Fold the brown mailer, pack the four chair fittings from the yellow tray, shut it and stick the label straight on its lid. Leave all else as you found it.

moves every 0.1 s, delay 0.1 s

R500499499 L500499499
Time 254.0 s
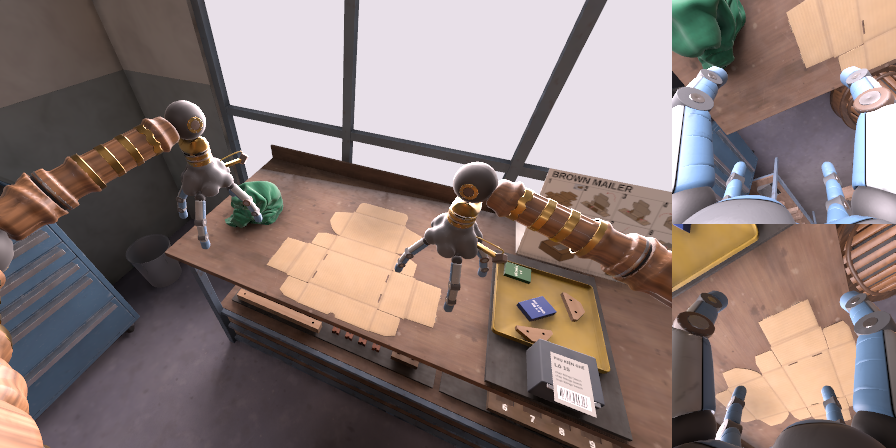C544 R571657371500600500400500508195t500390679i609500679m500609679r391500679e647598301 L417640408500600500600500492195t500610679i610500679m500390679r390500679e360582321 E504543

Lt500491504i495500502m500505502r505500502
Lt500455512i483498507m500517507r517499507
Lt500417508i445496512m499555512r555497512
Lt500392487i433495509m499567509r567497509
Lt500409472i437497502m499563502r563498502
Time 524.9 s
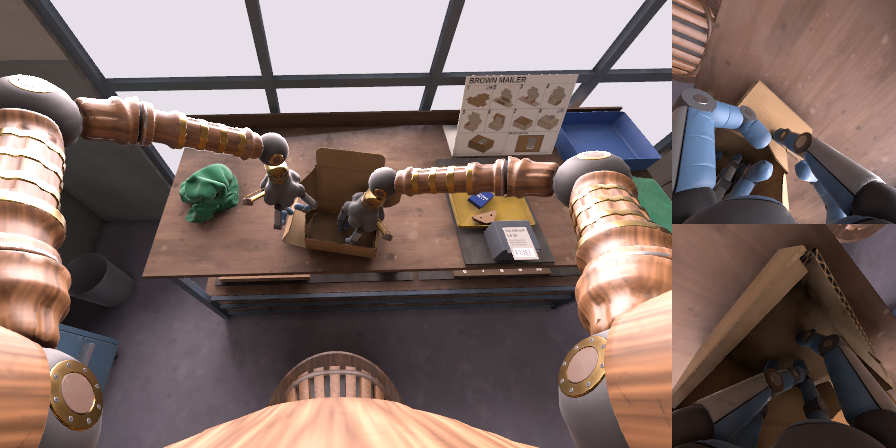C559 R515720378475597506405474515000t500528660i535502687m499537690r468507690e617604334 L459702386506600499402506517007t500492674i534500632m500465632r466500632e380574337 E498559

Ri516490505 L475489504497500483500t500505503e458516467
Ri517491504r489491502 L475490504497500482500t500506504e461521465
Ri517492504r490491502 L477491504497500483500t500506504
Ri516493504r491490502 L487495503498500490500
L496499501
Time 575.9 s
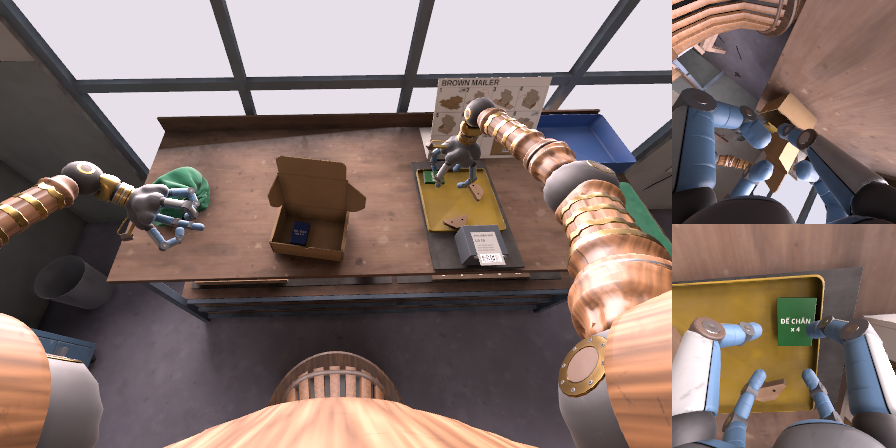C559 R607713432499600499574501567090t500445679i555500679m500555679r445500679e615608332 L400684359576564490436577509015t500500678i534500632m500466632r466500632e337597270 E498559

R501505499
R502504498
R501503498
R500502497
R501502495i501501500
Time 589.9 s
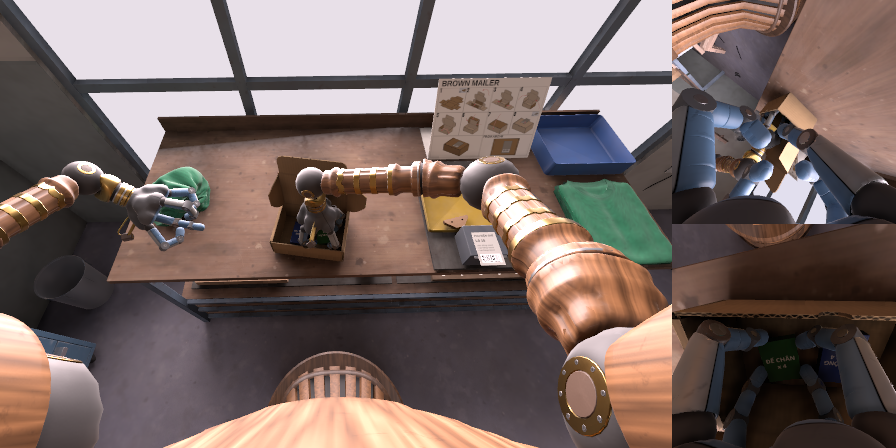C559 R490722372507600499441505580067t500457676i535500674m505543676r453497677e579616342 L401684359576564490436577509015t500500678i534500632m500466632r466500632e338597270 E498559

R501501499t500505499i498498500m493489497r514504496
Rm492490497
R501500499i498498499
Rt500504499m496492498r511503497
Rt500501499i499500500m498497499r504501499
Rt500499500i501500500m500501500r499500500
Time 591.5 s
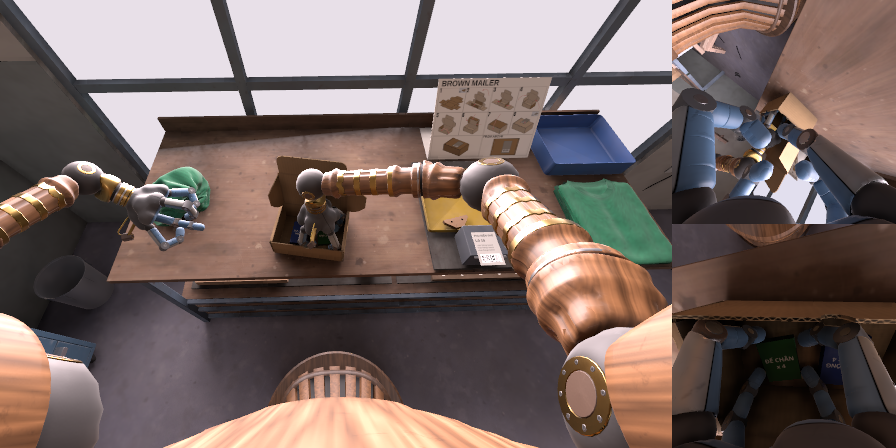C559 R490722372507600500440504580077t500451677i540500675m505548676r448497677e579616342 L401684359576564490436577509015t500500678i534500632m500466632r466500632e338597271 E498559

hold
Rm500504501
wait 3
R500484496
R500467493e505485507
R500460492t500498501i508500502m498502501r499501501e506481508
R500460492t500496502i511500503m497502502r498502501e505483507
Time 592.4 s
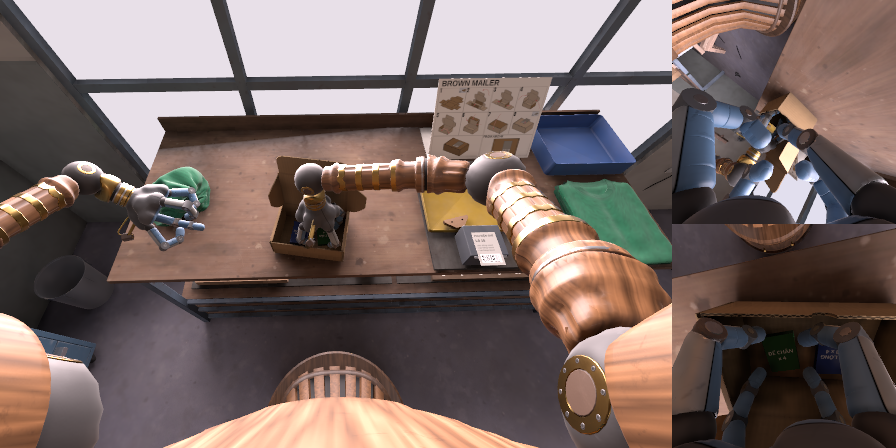C559 R490711369507600500440504580081t500451677i542500675m505552677r448497678e582611344 L401684359576564490437577509015t500500678i534500632m500466632r466500632e338598270 E498559

R500461492t500495502i511500503m496502502r498502501e504484507
R500464494i508500502e502485507
R501478496r498501500
R501492498t500499500
Rr499501500
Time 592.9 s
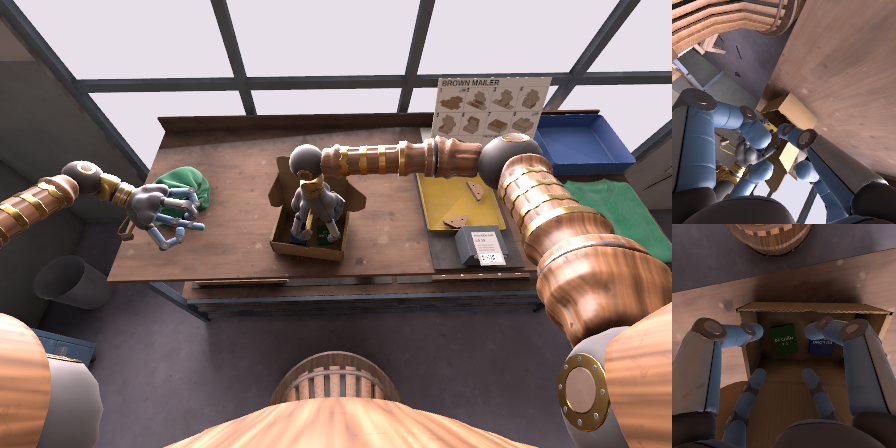C559 R489696367507600500440504580088t500446679i553500678m501554679r446500678e585605346 L401684359576564490436577509015t500500678i534500632m500466632r466500632e338597271 E498559

Rt500499500m499501500
hold
hold
R502499499
R502498499
hold
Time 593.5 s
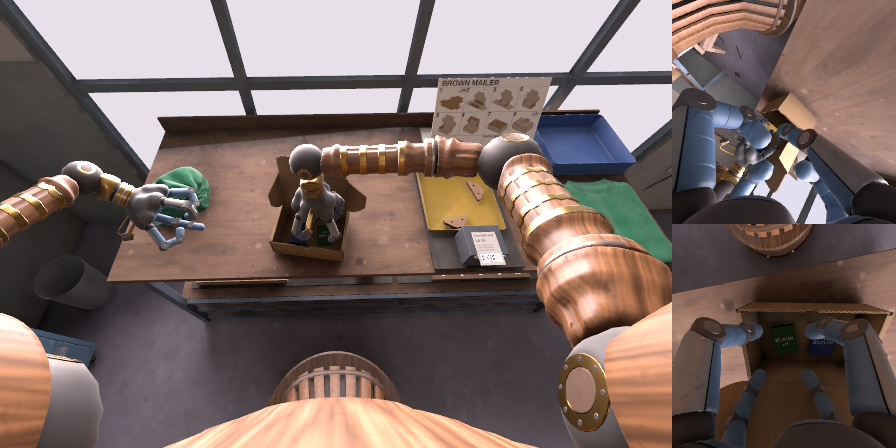C559 R490696367507600499440505580090t500446679i554500678m500555679r446500678e585605346 L401684359576564490436577509015t500500678i534500632m500466632r466500632e338597270 E498559

hold
hold
R514493482t500505500i496500500m500495500r504500500
R527486464
R533484459t500505500m500495500r504500500e534496491
R534485462t500505500i496500500m500495500r504500500e533493491
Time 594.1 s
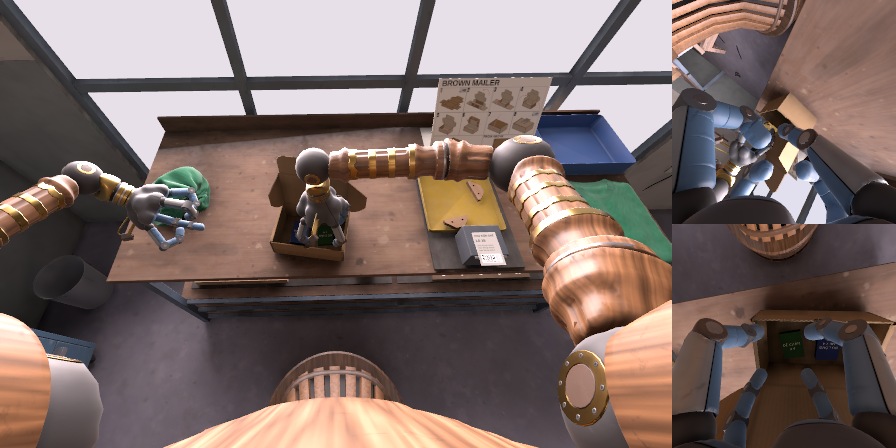C559 R497692357507600500440504580081t500450679i551500678m500551679r449500678e597604343 L401684359576564490437577509015t500500678i534500632m500466632r466500632e338597270 E498559

R540488475499499500500m500495500r504500500e538493487
R546493491499498500500i496500500r504500500e541491484
R548498509499497500500t500503499i496500499m500495498r504500499e539489484
R547502521499497500500t500501500i499500500m500499500r501500500e535489484
R546503526499497500500t500502499i497500499m500496499r503500499e532488484
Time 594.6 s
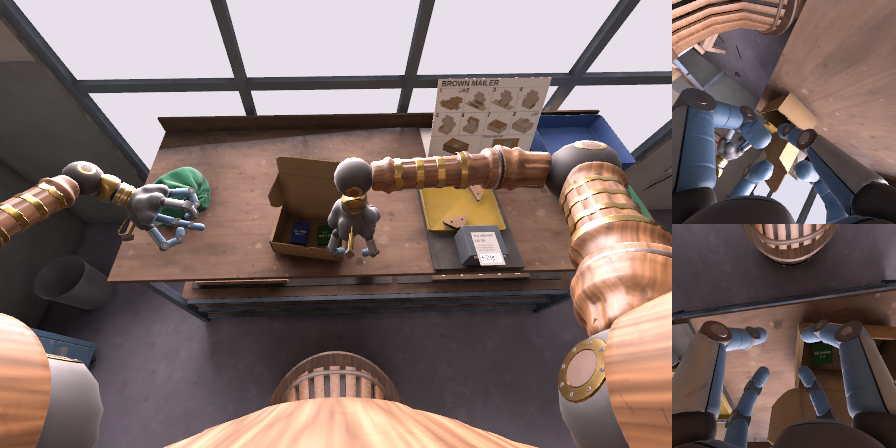C559 R517688351506600500438503578071t500454679i546500678m500545678r454500678e615600336 L401684360576564490437577509015t500500678i534500632m500466632r466500632e338598271 E498559

R546503526499497500500t500506498i492500498m500491498r508500498e529487485
R546503526500497500500t500499501i500500501m500502501r500500501e528488484
R545503526500497500500e525490484
R546503526500497500500e522490485
R546503525501497501500e520491485
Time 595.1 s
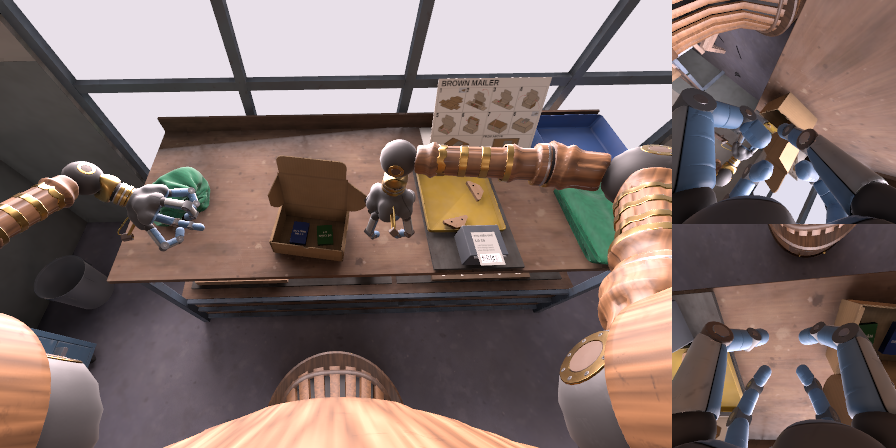C559 R544691367505600499433504574069t500455679i544500678m500544679r456500679e634593325 L401684360576564490436577509015t500500678i534500632m500466632r466500632e337598271 E498559

R545503526501497501500m500501500e518491486
R545503526500497501500e515491488
R545503526500497500500
R545503525501497500500
R545503525501497501500
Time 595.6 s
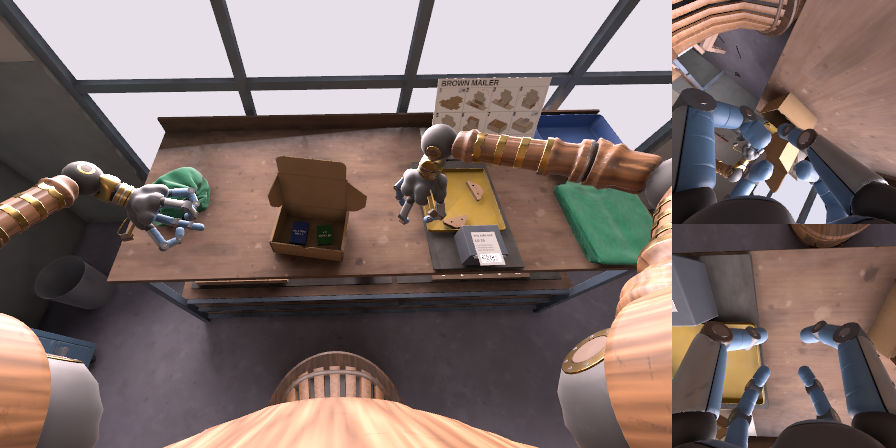C559 R569693382504600499428503570071t500455679i545500679m500546679r455500679e643589317 L400684360576564490436577509015t500500678i534500632m500466632r466500632e337598271 E498559

R546503526501497501500e507497493
R546503526501497500500e504496497
R545503525500497500500e502498498
R544503525500497500500e500501499
R545503526501497500500e498503501
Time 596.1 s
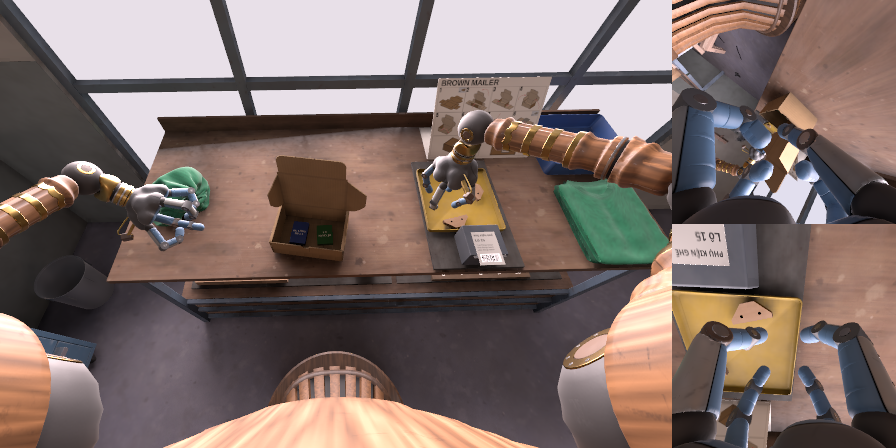C559 R594695397502600499424502565072t500455679i545500679m500546679r455500679e645587314 L400684360576564490436577509015t500500678i534500632m500466632r466500632e337597271 E498559

R545503525501497500500e496503504
R545502525501497500500e494503506
R544503526501497500500e491504508
R544503526501497500500e487507513
R545503526501497500500e484507515
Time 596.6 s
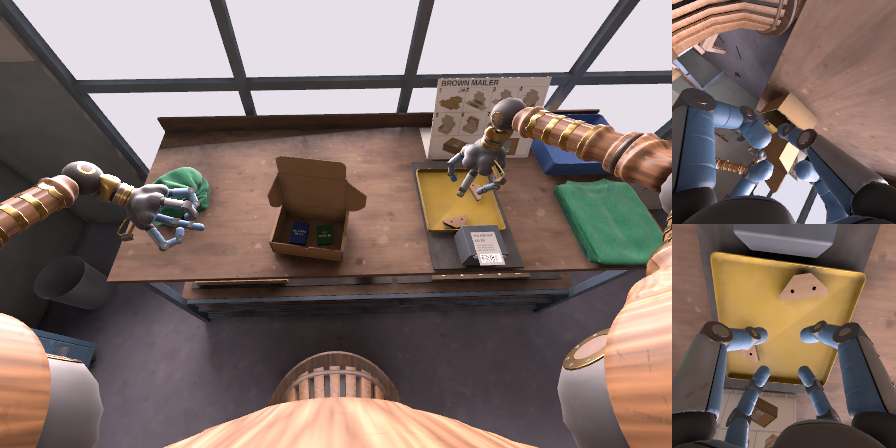C559 R619697411501600500420501560072t500455679i545500679m500546679r455500679e642590317 L400684359576564490436577509015t500500678i534500632m500466632r466500632e337598271 E498559

R541503523501497500500e482507517
R525501513501498500500
R508499504
hold
hold
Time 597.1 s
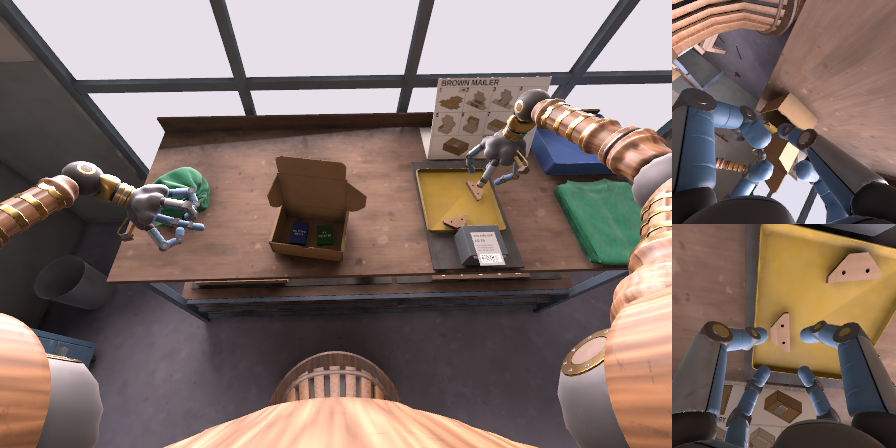C559 R633698419499600500418499557072t500455679i545500679m500546679r455500679e638591321 L400684359576564490436577509015t500500678i534500632m500466632r466500632e337597270 E498559

hold
hold
R499500499
R498500499
R499499499
